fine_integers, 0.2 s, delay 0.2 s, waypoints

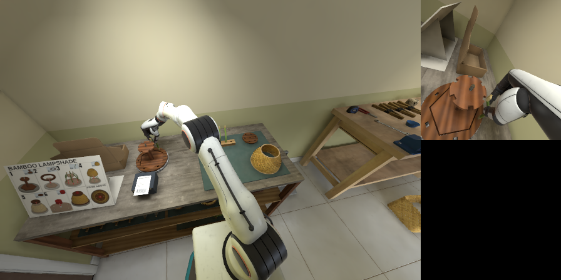R 759 390 144, -1 7 -100, 49 87 6, 0, tips 22 52 177, 23 81 178, 10 64 89, -15 61 80, -31 59 74. Base. Camera 23 142 822, 69 -14 -71, -19 -98 0
75913,39013,14390,-7944,-30135,-1026,0,2206,5242,17656,2328,8058,17844,952,6391,8887,-1456,6122,7977,-3096,5875,7377,0,0,0

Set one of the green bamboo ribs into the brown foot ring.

75891,39033,14150,-7949,-30138,-1037,0,2427,6248,17353,2468,7035,17522,949,6386,8867,-1471,6071,7929,-3013,5854,7425,-1,-9,-5
